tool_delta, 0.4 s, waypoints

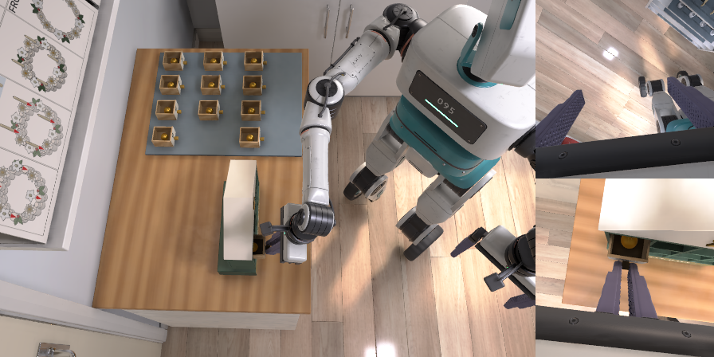R -29 1109 276, -37 93 1, 2 -1 100, 11. L 414 943 169, 0 100 0, -65 0 76, 128. Base. Camera 2126, -3 92 39, 100 3 0

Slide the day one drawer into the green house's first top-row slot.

R526500511500501500511 L500500501 B500500500
